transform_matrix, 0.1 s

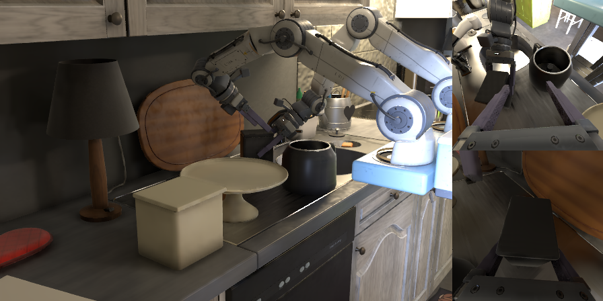R 826 -3 74, 51 57 -64, 75 -67 0, 70. L 755 83 184, -35 -63 -69, -87 48 0, 80. Camera -115 1287 521, 62 -74 -27, -77 -64 -1
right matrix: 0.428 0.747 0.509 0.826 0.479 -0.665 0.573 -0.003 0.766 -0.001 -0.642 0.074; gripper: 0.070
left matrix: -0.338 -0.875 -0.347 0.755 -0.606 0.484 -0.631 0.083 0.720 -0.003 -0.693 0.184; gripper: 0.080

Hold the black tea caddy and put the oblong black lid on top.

right matrix: 0.513 0.592 0.622 0.864 0.382 -0.806 0.452 -0.001 0.769 0.006 -0.639 0.073; gripper: 0.063
left matrix: -0.338 -0.873 -0.351 0.745 -0.608 0.487 -0.627 0.109 0.718 0.001 -0.696 0.187
